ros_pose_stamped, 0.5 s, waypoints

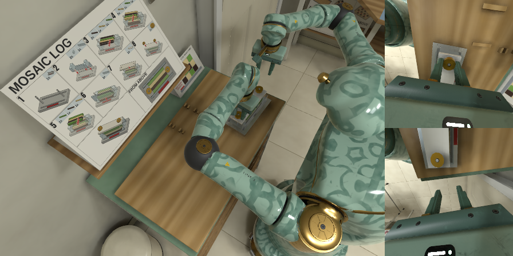R 445 -270 141, 1 0 -100, 100 9 0, 37. L 443 -60 109, 0 2 -100, 99 -13 0, 27. Base. Camera 248 451 972, 32 -38 -87, -84 -54 -7
right_pose: {position: {x: 0.4452, y: -0.2703, z: 0.1415}, orientation: {x: 0.673, y: 0.740, z: 0.000, w: 0.003}}
right_gripper: {position: 0.0370}
left_pose: {position: {x: 0.4427, y: -0.0595, z: 0.1092}, orientation: {x: -0.753, y: -0.658, z: -0.007, w: 0.005}}
left_gripper: {position: 0.0272}
base: {forward: 0.0000, left: 0.0000, turn_left: 0.000}

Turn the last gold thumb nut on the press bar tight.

right_pose: {position: {x: 0.4453, y: -0.2701, z: 0.1415}, orientation: {x: 0.673, y: 0.740, z: 0.000, w: 0.003}}
left_pose: {position: {x: 0.4422, y: -0.0593, z: 0.1085}, orientation: {x: -0.988, y: -0.154, z: -0.003, w: 0.008}}
left_gripper: {position: 0.0191}
base: {forward: 0.0000, left: -0.0001, turn_left: 0.000}
